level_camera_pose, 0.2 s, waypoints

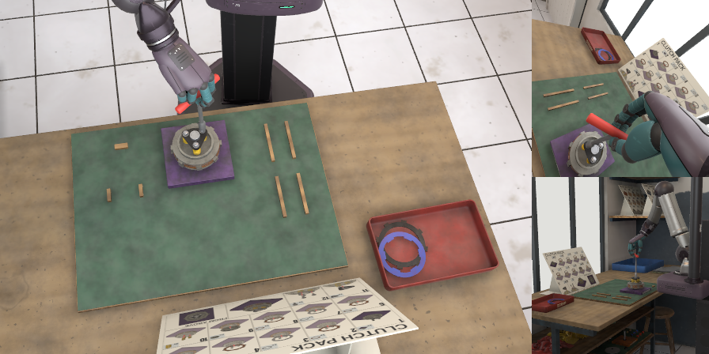R -92 880 587, 1 100 3, 73 1 -69, 8, tips 15 33 124, 23 56 125, 7 57 125, -10 42 56, -22 42 51. Base. Camera 1949, 4 90 42, 100 -4 0
R477720397501600503573501431008t500500500i500500500m500500500r500500500l500500500 B500500500

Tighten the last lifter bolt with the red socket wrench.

R477720397501600503573501431000t502518494i499492497m499492496r500500501
